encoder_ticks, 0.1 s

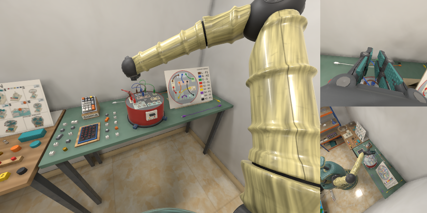R joints 141 25 47 107 58 57 -77, 878 -85 268, 90 -12 -43, -13 -99 0, 17. Torso joints 388. Base. Head -18 34. Camera 134 -28 496, 79 -26 -56, -31 -95 0
3652,2327,2579,3270,2707,2695,1170,17,388,0,0,2048,1844,2435

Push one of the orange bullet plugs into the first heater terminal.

3607,2241,2589,3121,2848,2785,1143,17,387,0,0,2048,1844,2435
